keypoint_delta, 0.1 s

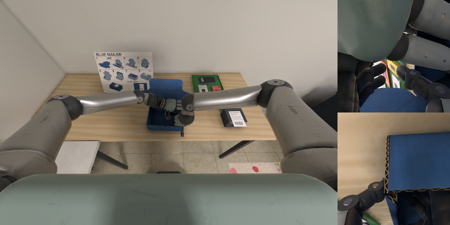R 87 664 372, 2 91 41, -100 1 3, 5, tips 0 -11 142, 23 13 145, 0 12 145, -23 11 145. L 103 595 416, 88 47 2, -46 87 16, 14, tips 0 13 143, 23 -19 146, 0 -19 147, -23 -19 147. Base. Head 0 56. Camera 698, 0 83 56, 100 0 0

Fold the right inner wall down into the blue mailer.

R499500500495499500505499500t500519489i500487495m500487495r500489495 L499513499495508500503493498t500509502i500499500m500500499r500500499 B500500500
